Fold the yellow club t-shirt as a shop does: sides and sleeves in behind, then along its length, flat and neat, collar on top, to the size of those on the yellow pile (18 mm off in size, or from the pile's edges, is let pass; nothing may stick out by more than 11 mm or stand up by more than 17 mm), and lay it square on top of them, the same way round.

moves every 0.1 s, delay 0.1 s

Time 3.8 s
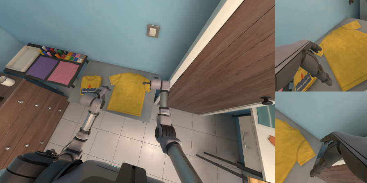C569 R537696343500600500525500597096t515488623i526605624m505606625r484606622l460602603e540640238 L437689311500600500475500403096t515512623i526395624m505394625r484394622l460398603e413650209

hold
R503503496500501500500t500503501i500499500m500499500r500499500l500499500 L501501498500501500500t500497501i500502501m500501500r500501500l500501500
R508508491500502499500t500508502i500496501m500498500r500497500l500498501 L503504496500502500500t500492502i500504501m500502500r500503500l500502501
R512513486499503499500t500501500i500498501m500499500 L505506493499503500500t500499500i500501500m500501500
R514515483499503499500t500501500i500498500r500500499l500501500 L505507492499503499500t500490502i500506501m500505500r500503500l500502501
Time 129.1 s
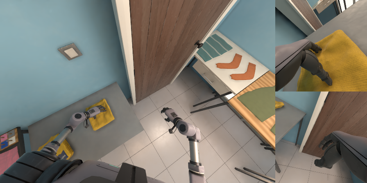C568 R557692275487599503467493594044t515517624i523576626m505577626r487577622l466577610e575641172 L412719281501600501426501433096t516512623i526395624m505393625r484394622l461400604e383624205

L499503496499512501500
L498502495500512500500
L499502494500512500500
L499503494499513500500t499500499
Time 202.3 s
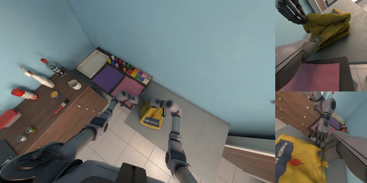C569 R534706291497600495416500554000t516546621i522561626m505559626r489553622l471553610e552650205 L493735305505600499401505512030t555396574i530357597m505346602r480355598l456378585e442646251

L501505500
L501504500
L502502499
L503501499
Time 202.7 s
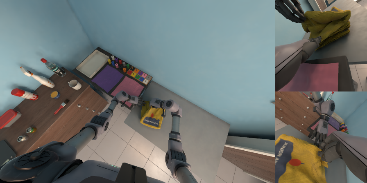C569 R534706291497600495416500554000t516546621i522561626m505559626r489553622l471553610e552650205 L493736305505600499401505511030t555396574i530357597m505346601r480355598l456378585e443645252

L504501499
L505500499
L505500499m500501501
L505500498
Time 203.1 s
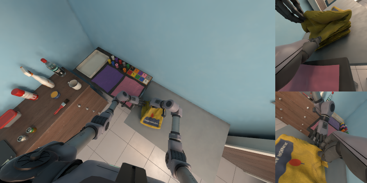C569 R534706291497600495416500554000t516546621i522561626m505559626r489553622l471553610e552650205 L495737305505600499401505512030t555396574i530357597m505346601r480355598l456378585e444645252

L505500498
L505500498
L505500499
L504501499
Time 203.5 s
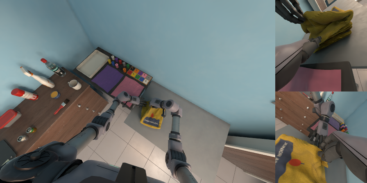C569 R534706291497600495416500554000t516546621i522561626m505559626r489553622l471553610e552650205 L497737304505600499401505512029t555396574i530357597m505347602r480355598l456378585e445645251

L504501499
L504500499m500499500
L503500499
hold
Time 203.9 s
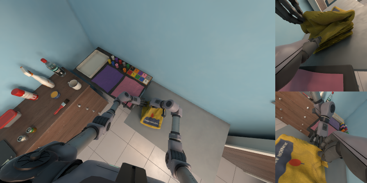C569 R534706291497600495416500554000t516546621i522561626m505559626r489553622l471553610e552650205 L499737304505600500401505512030t555396574i530357597m505346602r480355598l456378585e446645252

Lm500500499
Lm500501500
L500499500
L500496500
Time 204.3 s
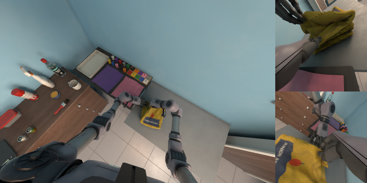C569 R534706291497600495416500554000t516546621i522561626m505559626r489553622l471553610e552650205 L499737304505600499401505512029t555396574i530357597m505347602r480355598l456378585e446645251

L499493500
L499491500
L498490500
L496491501
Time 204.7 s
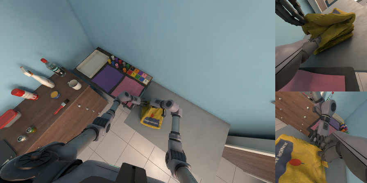C569 R534706291497600495416500554000t516546621i522561626m505559626r489553622l471553610e552650205 L499734303505600499401505512029t555396574i530357597m505347602r480355598l456378585e445646248

L494492502
L491492503499501500500
L489492504
L487494506500500500500
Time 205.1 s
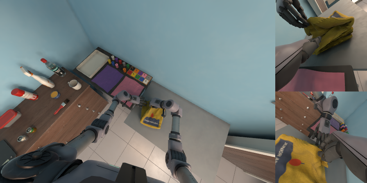C569 R534706291497600495416500554000t516546621i522561626m505559626r489553622l471553610e552650205 L496730304505600499401505512029t555396574i530357597m505347602r480355598l456378585e442647247

L486497506
L486499505
L488499505
L488500505
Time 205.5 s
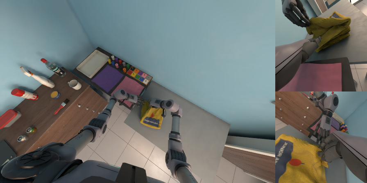C569 R534706291497600495416500554000t516546621i522561626m505559626r489553622l471553610e552650205 L490729307505600499401505512029t555396574i530357597m505347602r480355598l456378585e438647248

L489501504
L491501503
L493501502
L496501502
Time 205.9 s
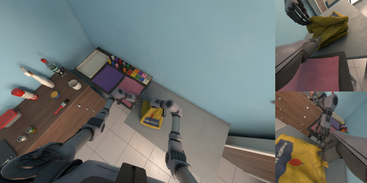C569 R534706291497600495416500554000t516546621i522561626m505559626r489553622l471553610e552650205 L486729308505600499401505512029t555396574i530357597m505347602r480355598l456378585e437646249

hold
hold
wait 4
Lt511508505i499505506m500507508r500502501
Lt523533521i498516516m500546524r503524517l502508507
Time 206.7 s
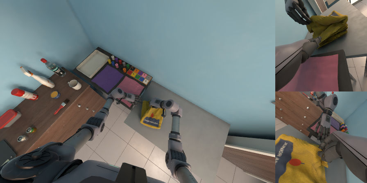C569 R534706291497600495416500554000t516546621i522561626m505559626r489553622l471553610e552650205 L485729309505600499401505512029t555396574i530357597m505347602r480355598l456378585e436646250

Lt514562538i497527522m500592508r507574518l509539519
Lt480585545i497527519m500596469r508598482l516574502
Lt442587530i498524513m500561449r506576454l515573469
Lt446557513m500537454l508544460
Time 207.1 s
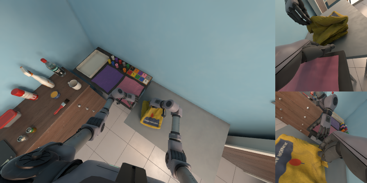C569 R536706291498600495416501554000t516546621i522561626m505559626r489553622l471553610e552650205 L491729307507600497401508513036t568461615i527385620m505435611r487428613l468437600e438646250

Lt448556504r500510473
Lt447564500
Lt446573494r500500495l500500495
Lt445573491r500499496
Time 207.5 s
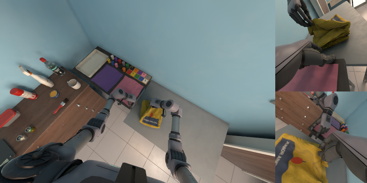C569 R535706291498600495416501554000t516546621i522561626m505559626r489553622l471553610e551650206 L490728305507600494401507508025t558466618i526395625m505456574r489461570l473463564e437647249

Lt445573488
Lt444572488
L476505514t445556498i500501500
L482504509t452529505i500504501
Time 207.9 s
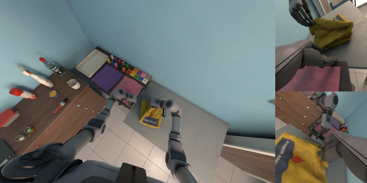C569 R535706291498600495416501554000t516546621i522561626m505559626r489553622l471553610e551650206 L491727305508600494400508505031t560471619i526395625m505456574r489460566l473463560e437647248

L492500502t454521506i499507501
L503495499t457517506i499509501
L513490501t463513505i499510500
L516485505t473507503i499510500
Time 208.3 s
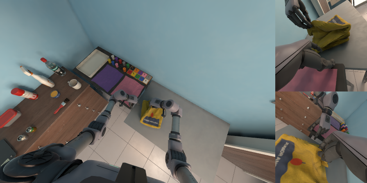C569 R534706291497600495416500554000t516546621i522561626m505559626r489553622l471553610e552650206 L493725303504600497400505508032t531477623i525405626m505456574r489460566l473463560e440648243

L519482498i499510500
L517481495t498496500i499511500
L514481499t500501500i499511500
L510484502t500501500i499510500
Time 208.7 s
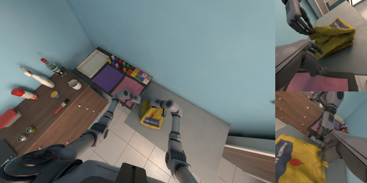C569 R534706291497600495416500554000t516546621i522561626m505559626r489553622l471553610e552650205 L500718302505600499401505512027t515479624i524418626m505456574r489460566l473463560e443649241

L506489502t500499500
L503493502i499505500
Lt500499500i499504499
Lt501487498i499515497m500500498r500500498l500500498
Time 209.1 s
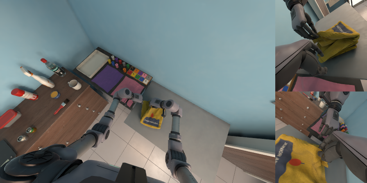C569 R534706291497600495416500554000t516546621i522561626m505559626r489553622l471553610e552650205 L502714303505600499401505512023t515479624i523427626m505456574r489460566l473463560e444649241

Lt500499500i500502500m500500501r500501500l500500499
Lt501493499i500506499m500500499r500500499
R501500499501500501500 L502500501499498500500t499503501i500497501m500500501r500500501l500500501
R502499497502501502500 L504500503498495501500t500495499i499506499m500500499l500499500
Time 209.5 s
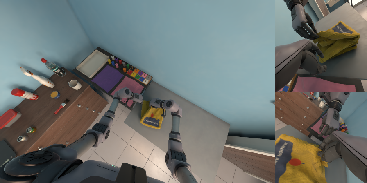C569 R534706291497600495416500554000t516546621i522561626m505559626r489553622l471553610e552650205 L502714303505600499401505512013t515473624i522434625m505456574r489460565l473463559e444649241

R503499496502501503500 L506500504497494501500t499502501i500497501m500500501
R503499496502501503500 L506501505497493501500i500498501
R504499495502501504500 L506501506497492501500t500503501l500500501
R504499494503501504500 L506501505496491501500
